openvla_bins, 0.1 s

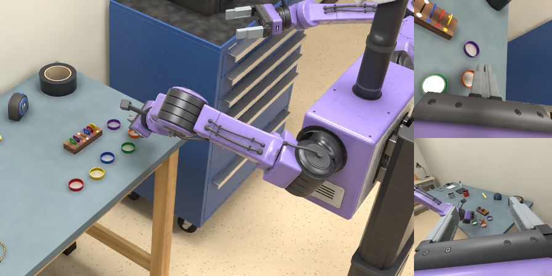R 79 -318 1926, -97 16 -21, -26 -64 72, 94. L -211 -54 1982, -48 -3 88, 52 -81 26, 1. Camera 1305, 9 -76 -64

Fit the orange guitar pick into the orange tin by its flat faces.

128 128 128 128 128 128 255 128 132 131 128 128 128 0
